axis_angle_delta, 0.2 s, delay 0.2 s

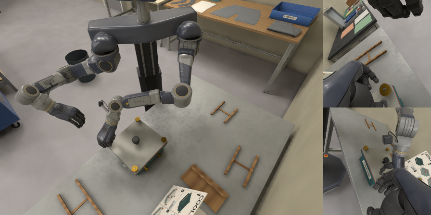R 267 -435 242, 0 -1 -100, 26 97 -1, 40, tips 15 19 124, 21 74 126, 4 74 125, -13 75 122, -28 76 109. L 365 -303 141, 0 0 -100, -64 77 0, 26, tips 15 -18 124, 15 -75 126, 6 -43 74, -10 -40 66, -21 -39 60. Base. Camera 857 -87 916, -64 10 -76, 22 97 -5

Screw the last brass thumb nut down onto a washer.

right position: 0.0 0.0 0.0; gripper: 4.0; thumb: 0.0 0.0 0.0; index: 0.0 -0.1 0.0; middle: 0.0 0.0 0.0; ring: 0.0 0.0 0.0; little: 0.0 0.0 0.0
left position: -0.2 -0.1 -1.3; rotation: -0.05 -0.55 -0.83 0.6; gripper: 2.6; thumb: 0.0 0.0 0.0; index: 0.0 0.0 -0.1; middle: 0.0 0.0 0.0; ring: 0.0 0.0 0.0; little: 0.0 0.0 0.0
base: 0.0 0.0 0.0
